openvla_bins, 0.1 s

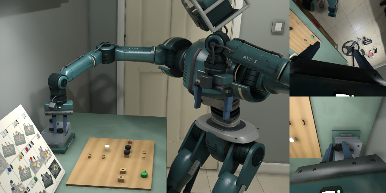R -353 138 1448, -3 95 31, -98 2 -18, 27. L 208 41 1088, -3 95 30, 60 26 -76, 110. Base. Camera 671, 3 -95 -30

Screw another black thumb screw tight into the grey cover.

129 128 129 129 84 115 86 128 128 128 128 128 128 255 128 128 128
